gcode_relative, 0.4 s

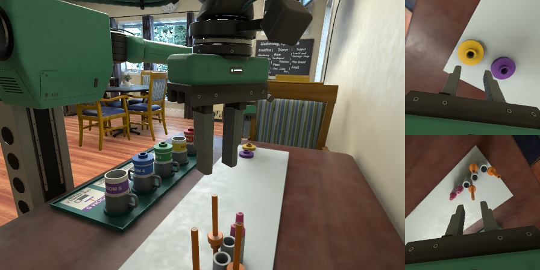R 712 -288 217, 0 1 -100, -53 -85 -1, 29. L 622 349 73, 0 0 -100, 36 -93 0, 41. Base. Camera 791 -539 326, -36 89 -28, 93 38 2

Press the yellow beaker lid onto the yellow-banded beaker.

T2 G91 G1 X13.6 Y11.4 Z-16.6 A0.0 B0.0 C0.7 S41.0
